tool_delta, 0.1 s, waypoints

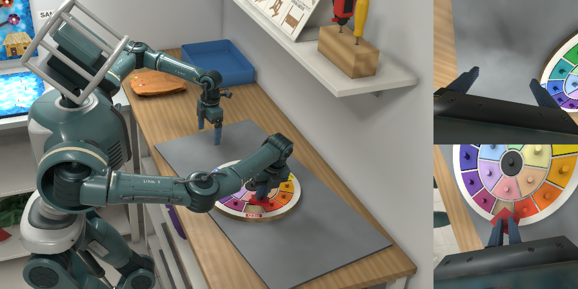R 150 1084 1371, -18 97 17, 92 11 38, 11. L -15 1086 1722, -3 100 -2, 48 0 -88, 110. Base. Camera 1179, 1 55 84, 100 -1 0

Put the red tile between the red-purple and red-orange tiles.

R513490511505508467489 L515454496500497500500 B500500500
